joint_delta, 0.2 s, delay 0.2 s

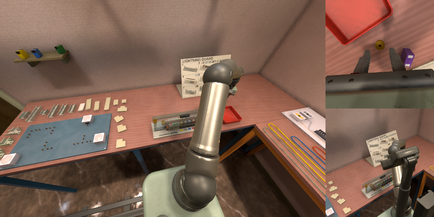R joints 22 47 -34 76 27 64 -33, 500 -414 60, 0 0 -100, 44 90 0, 41. Torso joints 473. Base. Head -12 49. Camera 9 134 632, 65 -13 -75, -20 -98 0

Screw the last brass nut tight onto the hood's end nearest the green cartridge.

R503512508511506477495500 B500500500 E500500
